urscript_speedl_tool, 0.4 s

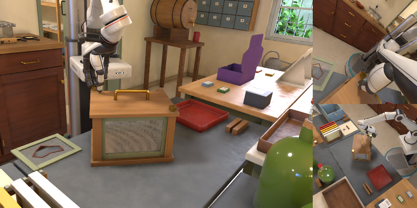R -214 335 969, 3 100 1, -60 1 80, 42, tips 21 35 176, 30 98 178, 5 99 178, -18 99 173, -39 101 155. Base. Camera 1282, 3 38 92, 100 -8 0

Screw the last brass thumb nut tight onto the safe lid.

speedl(in_tool([-0.004, -0.001, 0.000, -0.02, -0.01, -1.94]), a=5)
rq_move(177)
set_thumb([0.000, 0.000, 0.000])
set_index([0.000, 0.000, 0.000])
set_middle([0.000, 0.000, 0.000])
set_ring([0.000, 0.000, 0.000])
set_little([0.000, 0.000, 0.000])
set_base([0.000, 0.000, 0.000])
